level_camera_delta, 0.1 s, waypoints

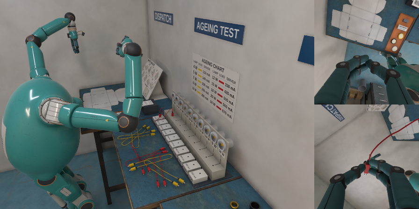R -191 227 1139, -35 8 93, -43 87 -23, 6, tips 0 -11 145, 12 14 146, -12 11 147. L -617 357 1641, 0 100 0, 54 0 -84, 0, tips 0 6 145, 12 -3 146, -12 -3 146. Base. Camera 824, -2 45 89, 100 3 0

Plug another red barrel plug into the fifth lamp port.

R545538440499499501494t500510496i500492497m500491496 L500500500500500500501t500499499i500502499m500502499 B500500500
